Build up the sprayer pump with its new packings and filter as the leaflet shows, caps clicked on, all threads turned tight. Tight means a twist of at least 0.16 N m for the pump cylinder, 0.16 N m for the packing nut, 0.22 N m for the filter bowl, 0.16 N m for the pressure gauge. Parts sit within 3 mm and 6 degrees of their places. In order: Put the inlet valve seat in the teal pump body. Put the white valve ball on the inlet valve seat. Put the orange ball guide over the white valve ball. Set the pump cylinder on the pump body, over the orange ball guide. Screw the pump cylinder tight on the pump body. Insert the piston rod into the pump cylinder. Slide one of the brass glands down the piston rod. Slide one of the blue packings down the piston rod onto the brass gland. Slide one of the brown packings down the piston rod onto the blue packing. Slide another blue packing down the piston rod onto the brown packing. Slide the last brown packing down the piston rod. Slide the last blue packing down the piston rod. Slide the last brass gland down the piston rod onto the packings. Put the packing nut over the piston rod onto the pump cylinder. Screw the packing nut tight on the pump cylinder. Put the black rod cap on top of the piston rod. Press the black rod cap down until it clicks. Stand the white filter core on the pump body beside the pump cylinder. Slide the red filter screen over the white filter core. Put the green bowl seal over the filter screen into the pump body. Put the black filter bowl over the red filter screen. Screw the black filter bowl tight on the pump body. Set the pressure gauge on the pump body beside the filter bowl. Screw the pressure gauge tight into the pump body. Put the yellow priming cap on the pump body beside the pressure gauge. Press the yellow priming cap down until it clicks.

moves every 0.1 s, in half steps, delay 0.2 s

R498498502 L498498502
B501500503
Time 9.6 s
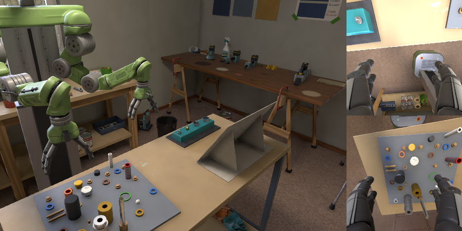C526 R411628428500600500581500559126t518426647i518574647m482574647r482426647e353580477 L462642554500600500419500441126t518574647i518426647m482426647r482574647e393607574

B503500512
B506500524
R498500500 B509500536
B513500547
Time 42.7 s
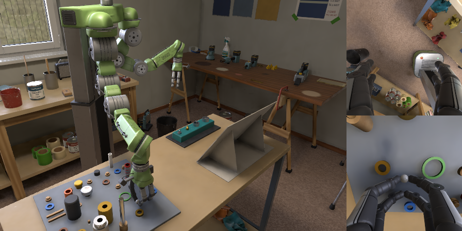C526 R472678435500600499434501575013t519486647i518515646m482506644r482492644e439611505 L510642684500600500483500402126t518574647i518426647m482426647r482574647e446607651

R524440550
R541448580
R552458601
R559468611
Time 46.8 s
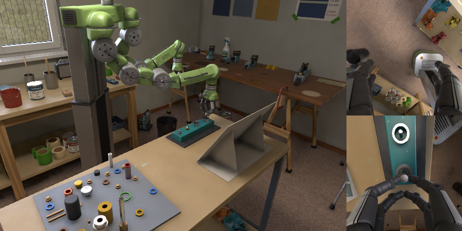C526 R557659595500600500434501575013t519486647i518515646m482506644r482492644e483600570 L510642685500600500483500402126t518574647i518426647m482426647r482574647e446607651

hold
hold
R496498498
hold
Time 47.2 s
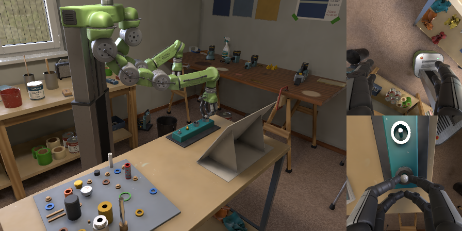C526 R556662594500600500434500575013t519486647i518515646m482506644r482492644e483601570 L510642685500600500483500402126t518574647i518426647m482426647r482574647e446607651

Rt500506498i500492498r500502500
Rt500502499i500497499m500499500r500501500
Rt500499500i500501500m500501500r500499500
Rt500498500m500502500r500499500
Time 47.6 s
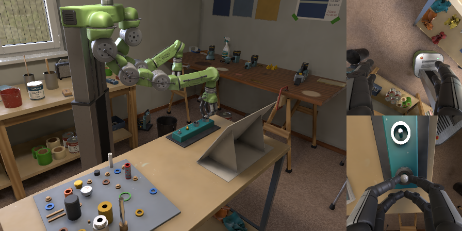C526 R556662594500600500434500575014t519486647i518516646m482506644r482492644e482601570 L510642685500600500483500402126t518574647i518426647m482426647r482574647e446607651

Rt500498500i500502500m500502500r500498500
Rt500498500i500502500m500503500r500497500
Rt500496500i500505500m500508501r500494501
Ri500503500m500510502r500492502
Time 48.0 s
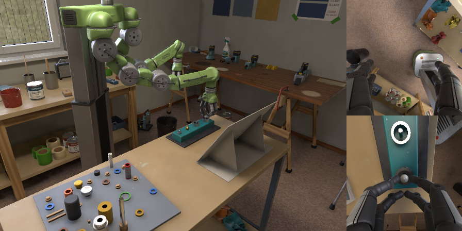C526 R556662594500600500434501575018t519484647i518517647m482507644r482491644e482601570 L510642685500600500483500402126t518574647i518426647m482426647r482574647e446607651

Ri500501500m500509502r500492502
Rm500506502
Rm500504501r500496501
hold
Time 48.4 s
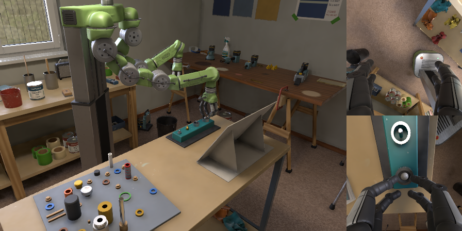C526 R556662594500600500434501575025t519480647i518521647m482516645r482484646e482601570 L510642685500600500483500402126t518574647i518426647m482426647r482574647e446607651

hold
R497480488t500495500i500505500m500505500r500495500
R496460472502502500500t500493500i500507500m500507500r500492500
R493450437502506500500m500507500
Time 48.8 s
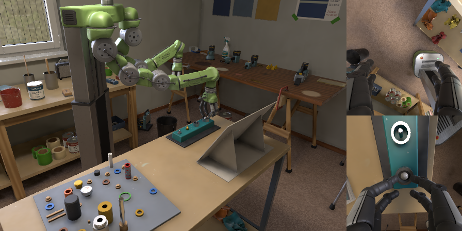C526 R556662594500600500434500575025t519480647i518520647m482520646r482480647e482601570 L510642685500600500483500402126t518574647i518426647m482426647r482574647e446607651

R488454405500508500500r500496500
R482462382500510500500m500502500
R477472372500514502500
R471480369498514502500
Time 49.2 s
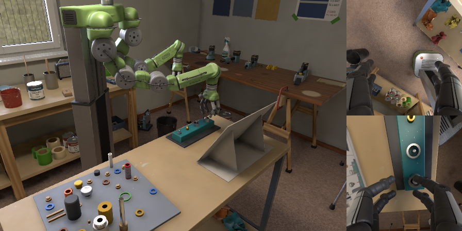C526 R555653580501600501438500578038t519473647i518527647m482527646r482473647e480602564 L510642685500600500483500402126t518574647i518426647m482426647r482574647e446607651

R467484369498514502500
R459490370498512502500
R453492372500512502500
R446494375500514500500
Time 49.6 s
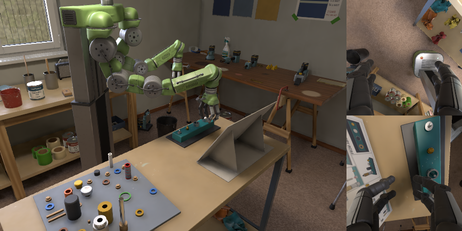C526 R551649556501600501445500583038t519473647i518527647m482527646r482473647e475604552 L510642685500600500483500402126t518574647i518426647m482426647r482574647e446607651

R442496375498514500500
R436500378498512502500
R432500382498512502500
R427502385500512502500
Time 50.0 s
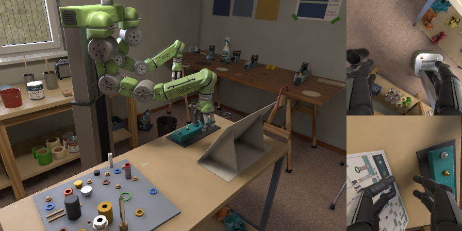C526 R540648530502600501453500588038t519473647i518527647m482527646r482473647e466606541 L510642685500600500483500402126t518574647i518426647m482426647r482574647e446607651

R423502387500514502500
R417504393500514502500
R412504396498512502500
R410504400498512502500
